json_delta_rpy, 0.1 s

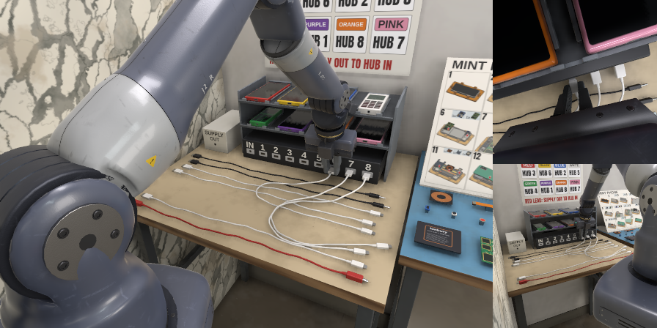R 576 -340 37, 27 -13 -95, -43 -90 0, 15. Base. Camera -161 -204 471, 87 10 -49, 7 -100 -7

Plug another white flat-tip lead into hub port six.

{"arm": {"position": {"x": 1.9, "y": -0.8, "z": 0.2}, "grip": 0.00}}
